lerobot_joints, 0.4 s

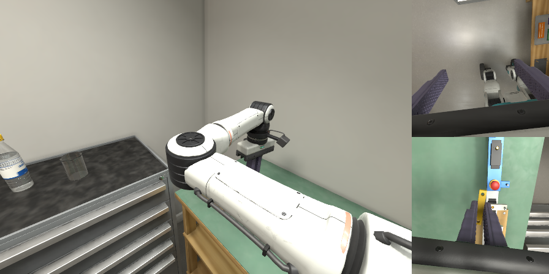R joints 92 -10 87 92 88 93 105, 415 -503 152, 0 0 -100, 14 99 0, 12. L joints 125 39 -99 102 -61 98 -117, 409 163 319, 0 0 -100, 0 -100 0, 128. Torso joints 409. Base. Head -40 25. Camera 141 -59 561, 70 -58 -42, -64 -77 0
{"right_j1.pos": 91.7, "right_j2.pos": -9.8, "right_j3.pos": 87.1, "right_j4.pos": 92.4, "right_j5.pos": 87.9, "right_j6.pos": 93.3, "right_j7.pos": 105.3, "right_grip.pos": 9, "left_j1.pos": 125.2, "left_j2.pos": 38.6, "left_j3.pos": -98.7, "left_j4.pos": 101.8, "left_j5.pos": -60.5, "left_j6.pos": 97.8, "left_j7.pos": -116.8, "left_grip.pos": 100, "t1.pos": 408.5, "forward.pos": 0.0, "left.pos": 0.0, "turn_left.pos": 0.0, "pan.pos": -39.9, "tilt.pos": 25.1}

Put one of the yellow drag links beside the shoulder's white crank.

{"right_j1.pos": 90.2, "right_j2.pos": -11.5, "right_j3.pos": 88.4, "right_j4.pos": 75.1, "right_j5.pos": 90.3, "right_j6.pos": 91.8, "right_j7.pos": 118.0, "right_grip.pos": 0, "left_j1.pos": 125.2, "left_j2.pos": 38.7, "left_j3.pos": -98.7, "left_j4.pos": 101.8, "left_j5.pos": -60.5, "left_j6.pos": 97.8, "left_j7.pos": -116.8, "left_grip.pos": 100, "t1.pos": 408.5, "forward.pos": 0.1, "left.pos": -0.1, "turn_left.pos": 0.0, "pan.pos": -39.8, "tilt.pos": 25.1}
